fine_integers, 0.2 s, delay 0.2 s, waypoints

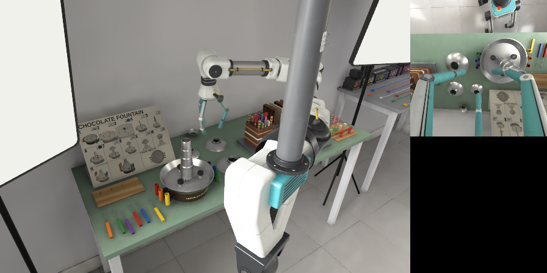R 484 -329 295, 3 -7 -100, 71 70 -3, 74, tips 0 -43 199, 38 21 200, -38 22 199. Base. Camera -227 484 907, 57 -63 -52, -74 -67 1
48374,-32899,29477,11922,28465,-878,7412,0,-4310,19948,3774,2145,19988,-3796,2198,19928,0,0,0

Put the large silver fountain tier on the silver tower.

47621,-42548,18940,12050,28446,-832,7452,0,-4331,19950,3808,2156,19991,-3820,2223,19932,-27,-47,2
